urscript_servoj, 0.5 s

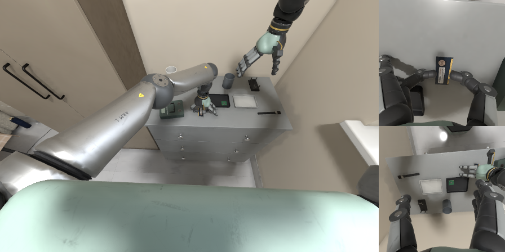R joints 125 28 -124 75 -84 33 39, 616 -268 312, 0 0 -100, 0 100 0, 126, tips 0 -75 145, 23 74 147, 0 74 147, -23 74 147. L joints 82 -17 -117 29 -69 15 51, 631 -54 1, 4 -1 -100, 0 100 -1, 23, tips 0 24 130, 23 -98 133, 0 -17 131, -23 -96 135. Torso joints 757. Camera 124 0 648, 52 2 -85, 4 -100 0
servoj([2.1838, 0.4884, -2.1643, 1.3038, -1.4595, 0.5823, 0.6858]) # right
rq_move(0) # right
set_thumb([0.000, -0.075, 0.145]) # right
set_index([0.023, 0.074, 0.147]) # right
set_middle([0.000, 0.074, 0.147]) # right
set_ring([-0.023, 0.074, 0.147]) # right
servoj([1.4278, -0.2966, -2.0372, 0.5121, -1.1968, 0.2695, 0.8969]) # left
rq_move(208) # left
set_thumb([0.000, 0.024, 0.130]) # left
set_index([0.023, -0.098, 0.133]) # left
set_middle([0.000, -0.017, 0.131]) # left
set_ring([-0.023, -0.096, 0.135]) # left
set_torso([0.757])

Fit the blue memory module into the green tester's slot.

servoj([2.1847, 0.4894, -2.1638, 1.3056, -1.4598, 0.5820, 0.6865]) # right
servoj([1.4547, -0.2733, -2.0071, 0.5624, -1.2219, 0.2492, 0.9070]) # left
rq_move(238) # left
set_thumb([0.000, 0.020, 0.128]) # left
set_index([0.023, -0.092, 0.138]) # left
set_middle([0.000, -0.012, 0.128]) # left
set_ring([-0.023, -0.088, 0.140]) # left
